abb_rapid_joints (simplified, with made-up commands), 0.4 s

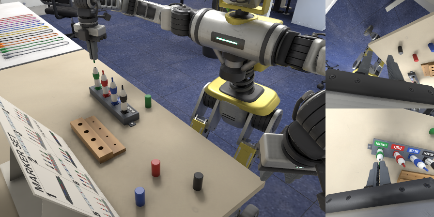R joints 91 96 -74 114 -83 106 5, 308 -450 173, 0 0 -100, -24 97 0, 4. L joints 111 51 -105 71 -59 109 58, 453 322 210, -31 -22 -92, 58 -82 0, 35. Torso joints 343. Base. Camera 854 387 601, -62 -54 -57, -66 75 1
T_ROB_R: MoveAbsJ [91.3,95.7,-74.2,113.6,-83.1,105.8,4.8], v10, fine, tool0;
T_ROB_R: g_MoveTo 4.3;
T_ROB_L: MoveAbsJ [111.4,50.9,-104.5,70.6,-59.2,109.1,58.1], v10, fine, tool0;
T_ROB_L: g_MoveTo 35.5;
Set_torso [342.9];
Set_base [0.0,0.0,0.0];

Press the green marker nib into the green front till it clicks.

T_ROB_R: MoveAbsJ [89.5,96.7,-75.8,114.7,-84.2,102.2,4.5], v50, fine, tool0;
T_ROB_R: g_MoveTo 0.3;
Set_base [0.1,-0.1,0.0];
